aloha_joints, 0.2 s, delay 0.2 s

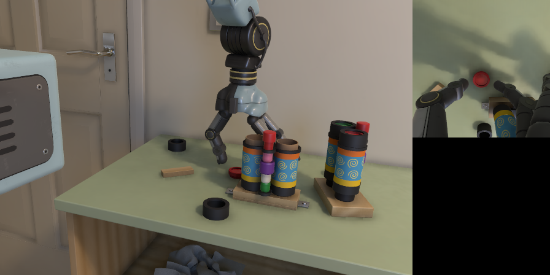R joints -10 58 -16 90 24 36 68, 793 -13 826, 0 0 -100, 7 -100 0, 55, tips 0 -40 176, 30 125 157, 0 38 178, -30 125 157. Torso joints 582. Camera -14 -318 1144, 86 42 -30, 44 -90 3
[-0.174, 1.008, -0.281, 1.566, 0.411, 0.625, 1.184, 0.36, 0.000, -0.040, 0.176, 0.030, 0.125, 0.157, 0.000, 0.038, 0.178, -0.030, 0.125, 0.157, 0.582]

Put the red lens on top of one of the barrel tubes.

[-0.168, 1.039, -0.271, 1.555, 0.419, 0.602, 1.179, 0.30, 0.000, -0.035, 0.176, 0.030, 0.125, 0.157, 0.000, 0.033, 0.178, -0.030, 0.125, 0.157, 0.582]
